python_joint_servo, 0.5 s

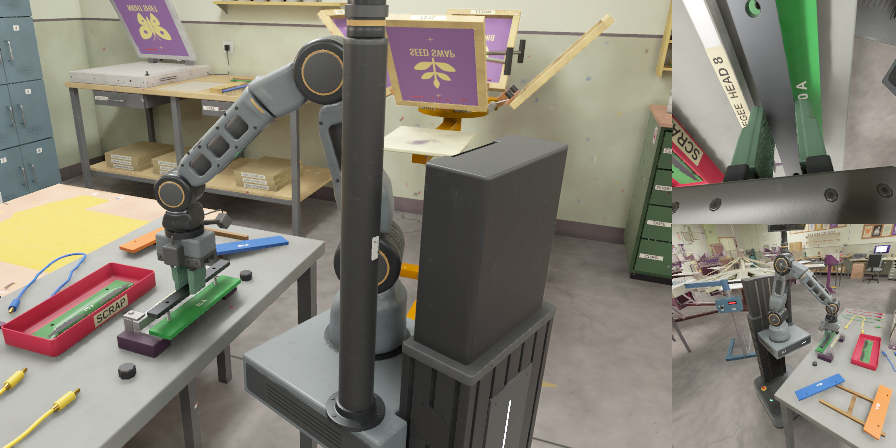R joints -34 7 128 0 46 -78, 342 187 83, -1 0 -100, -93 -37 1, 21. Torso joints 461. Base. Camera -509 685 586, 64 -67 -37, -72 -69 1
arm.servo_j([-0.585, 0.123, 2.227, -0.001, 0.799, -1.360])
arm.gripper.move(0.021)
torso.move(0.461)
base.move(0.000, 0.000, 0.000)

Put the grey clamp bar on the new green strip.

arm.servo_j([-0.585, 0.131, 2.230, -0.001, 0.786, -1.360])
arm.gripper.move(0.013)
